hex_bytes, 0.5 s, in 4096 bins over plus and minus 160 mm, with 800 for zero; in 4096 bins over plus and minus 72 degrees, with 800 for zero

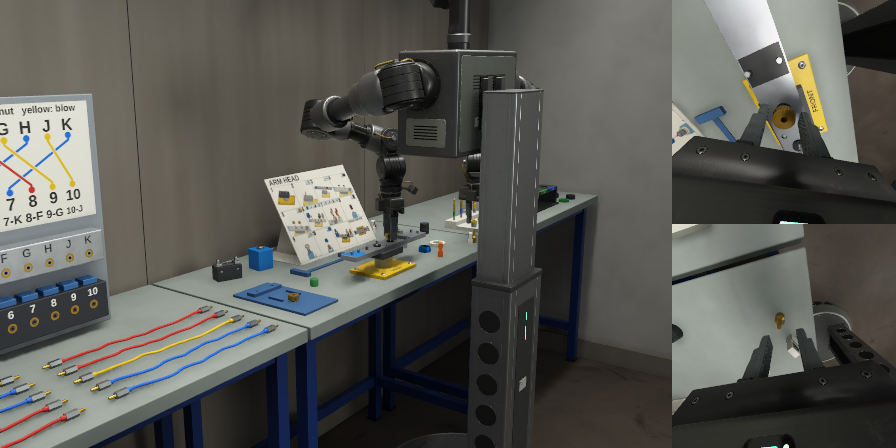R 484 531 2403, 0 100 0, 79 0 -61, 35. L 163 505 2106, 0 100 0, 30 0 -95, 42. Base. Camera 613, 0 22 98, 100 1 0

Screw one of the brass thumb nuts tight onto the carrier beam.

800800800800800800AF38007FD8027F680315C9E3800800800
